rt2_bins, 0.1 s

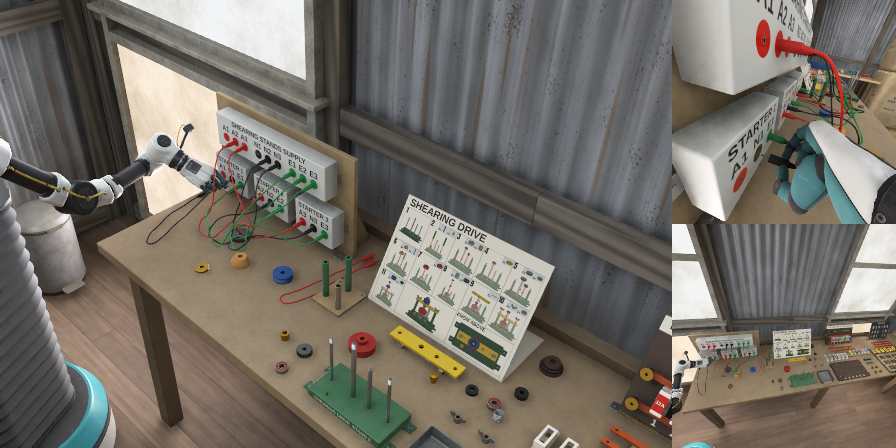R 544 -547 75, 38 -37 -85, -38 -90 22, 2, tips 18 34 106, 19 58 108, 7 45 63, -10 43 56, -22 41 51. Base. Camera -1045 -1499 1271, 76 28 -59, 34 -94 0

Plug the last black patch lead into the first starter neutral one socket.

0 129 128 127 129 126 126 254 128 128 128 128 128 128 128 128 128 128 128 128 128 128 128 128 128 128
